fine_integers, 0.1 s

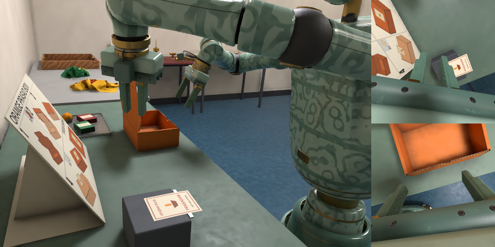R 472 -312 156, 45 1 -89, 15 -99 7, 101. L 658 107 252, -3 -23 -97, -89 45 -8, 24. Base. Camera 669 692 428, -19 -92 -34, -98 19 4
47182,-31218,15581,30158,2457,7195,10100,65810,10720,25200,15534,-25452,2732,2430,0,0,0

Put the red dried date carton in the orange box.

47183,-31280,15561,30176,2454,7196,10100,65802,10645,25209,15537,-25458,2721,2430,-190,-2698,274
